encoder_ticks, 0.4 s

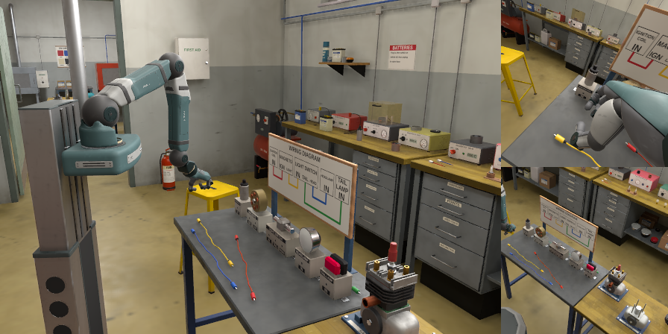R joints -50 59 124 -46 35, 339 378 941, -15 35 -92, 92 39 -1, 17, tips 17 24 106, 17 69 107, 6 44 74. Torso joints 860. Base. Camera 479 -1338 1521, 5 96 -27, 100 -5 0
1482,2724,3461,1528,2443,17,17,24,106,17,69,107,6,44,74,860,0,0,2048

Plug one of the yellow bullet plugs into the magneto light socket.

1482,2734,3456,1522,2443,17,17,24,106,16,69,107,6,44,74,821,0,0,2048
